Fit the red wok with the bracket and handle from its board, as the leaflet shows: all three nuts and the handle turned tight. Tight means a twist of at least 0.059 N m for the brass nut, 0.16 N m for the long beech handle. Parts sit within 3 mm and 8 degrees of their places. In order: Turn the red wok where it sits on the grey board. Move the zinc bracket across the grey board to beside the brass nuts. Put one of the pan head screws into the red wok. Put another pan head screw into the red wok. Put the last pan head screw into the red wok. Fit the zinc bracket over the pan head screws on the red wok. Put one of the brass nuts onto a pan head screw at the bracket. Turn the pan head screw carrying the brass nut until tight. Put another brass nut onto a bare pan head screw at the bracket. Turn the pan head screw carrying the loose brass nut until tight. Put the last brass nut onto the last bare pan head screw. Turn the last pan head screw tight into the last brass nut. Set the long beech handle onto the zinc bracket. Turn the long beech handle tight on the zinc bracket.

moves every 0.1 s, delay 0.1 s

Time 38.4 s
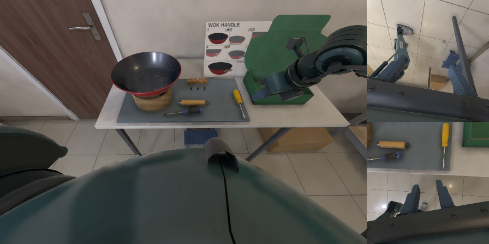C555 R565581330490591541597500525034e625521257 L354653303546589504499496600088e372549273 E512555

L540543517504495500500e507522504
L547547515504492500500e508525503
L551549511504489500500e509528499
L554549504503487500500e509530495
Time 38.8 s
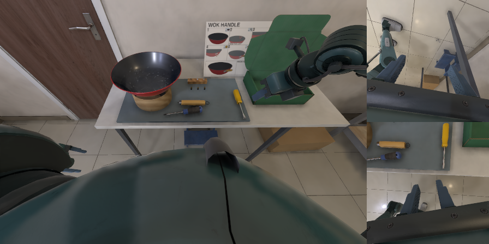C555 R565581330490591541597500525034e625521257 L372672310545588513490491599088e375559275 E512555

L557549497502485500500e510532490
L558547489500482500500e511533485
L553542482497479501500e512532479
L549538474495477502500e512531474
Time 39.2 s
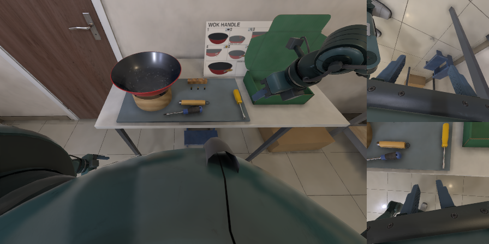C555 R565581330490591541597500525034e625521256 L397693307541588525466490593088e380573271 E512555

L542533468494476503500
L535527463492475503500
L528522457490474504500
L520517454488474505500
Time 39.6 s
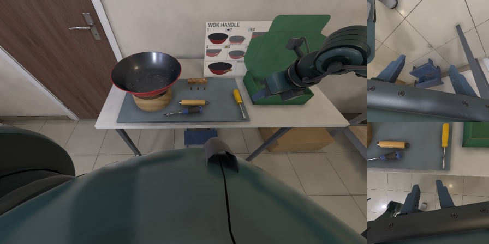C555 R565581330490591541597500525034e625521257 L414707293528592528435497576088e385585258 E512555

L513513452487475506500
L508508453487477506500
L504504453487479506500e510505464
L500501457488482506500e509502466
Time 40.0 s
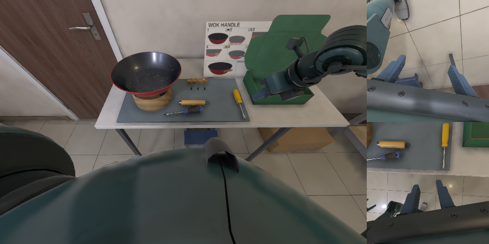C555 R565581330490591541597500525034e625521257 L419712272512598517412502547088e389590242 E512555

L498499461489485506500e508500472
L497498468491488505500e506499478
L497497475493490504500e505498483
L498498483495493502500e504498488
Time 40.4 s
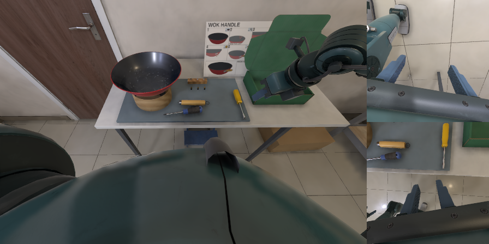C555 R565581330490591541597500525034e625521257 L418712256502600503404501527088e393590229 E512555

L499499491e502499494
L500500496499499501500e500500498
hold
hold
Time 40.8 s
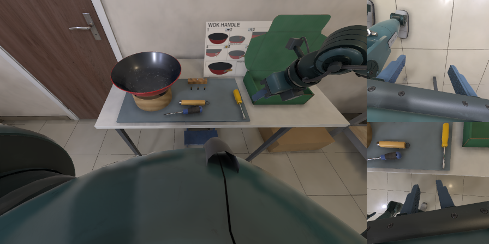C555 R565581330490591541597500525034e625521257 L418711253500600500402500522088e393590226 E512555

L500500500
B500500499
B500500493
B500500483
B500500472
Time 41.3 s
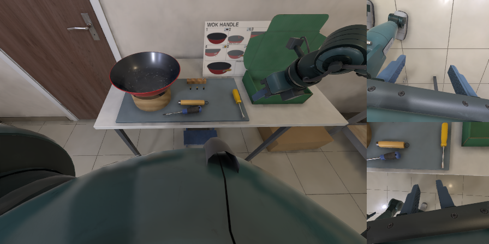C555 R565581330490591541597500525034e625521257 L418711252500600500403500522088e393590225 E512555

B500500462
B500500453
B500500445
B499500437
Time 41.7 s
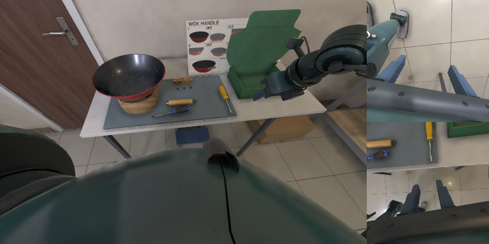C555 R565581330490591541597500525034e625521259 L418711253500600500403500522088e393590224 E512555

B499500431
B500499426
B500499422
B500500420
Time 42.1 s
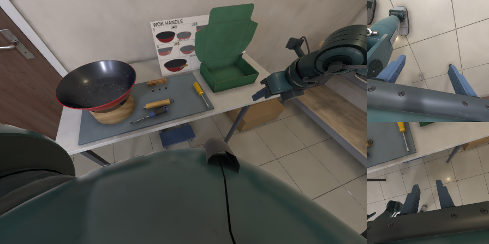C555 R565581330490591541597500525034e624521260 L418711253500600500403500522088e393590223 E512555

B500500420
B500500421
B499500423
B499500428
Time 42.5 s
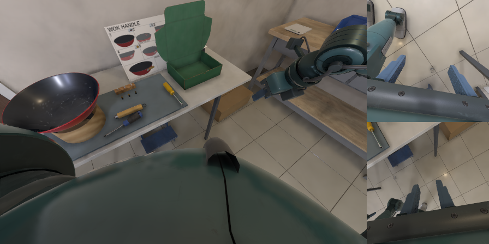C555 R565581330490591541597500525034e624521260 L418711253500600500403500522088e393590223 E512555

B500500432
B500500438
B500500446
B500500455
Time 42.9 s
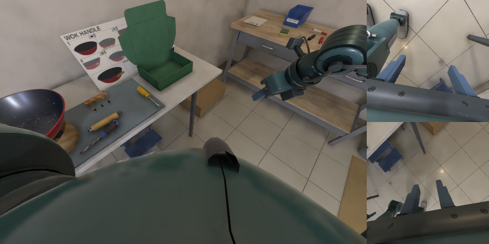C555 R565581330489591541597500525034e625521259 L418711252500600500402500522088e393590224 E512555

B500500464
B500500474
B500499485
hold
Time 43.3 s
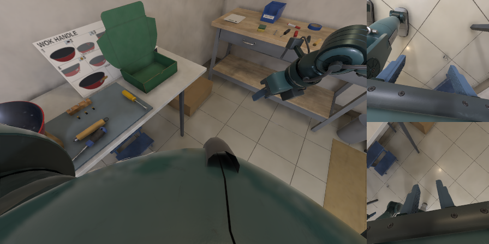C555 R565581330489591541597500525034e625521257 L418711253500600500402500522088e393590226 E512555

hold
hold
hold
hold
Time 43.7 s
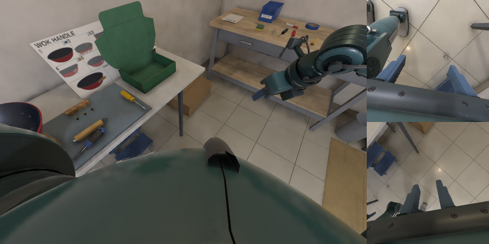C555 R565581330490591541597500525034e625521256 L418711253500600500403500522088e393590226 E512555

hold
R500503500e500503500 L500503500e500503500
R500511500e500511500 L500511500e500511500
R500519500e500519500 L500519500e500519500
R500524500e500523500 L500523500e501523500
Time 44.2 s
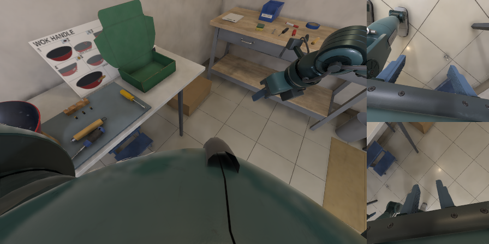C555 R565581330490591541597500525034e625520257 L418712253500600500402500522088e394589226 E512555

R500523500e500522500 L500523500e501523501
R500520500e500520500 L500520500e499520500
R500513500e500515499 L500513500e498514499
hold
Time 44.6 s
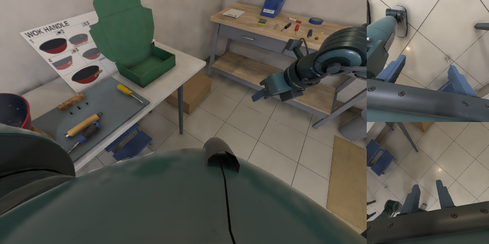C555 R565582330490591541597500525034e625521257 L418712253500600500402500522088e394590226 E512555

hold
hold
hold
hold
R500501500 L500501500
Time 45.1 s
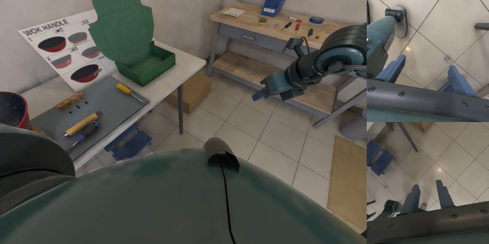C555 R565581330490591541597500525034e625521256 L418711253500600500403500522088e393590226 E512555

R500504500e500505500 L500504500e500504500
R500507500e500508500 L500507500e500507500
R500506500 L500506500e499506500
hold
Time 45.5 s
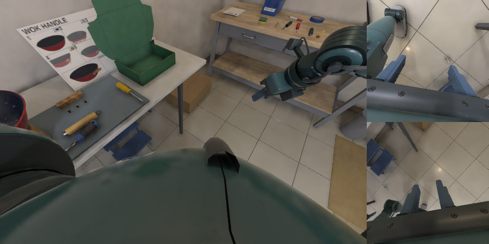C555 R565581330490591541597500525034e625521257 L418711253500600500402500522088e394590226 E512555

hold
hold
hold
L499501501500500500494
R500500500 L495502504501500501500
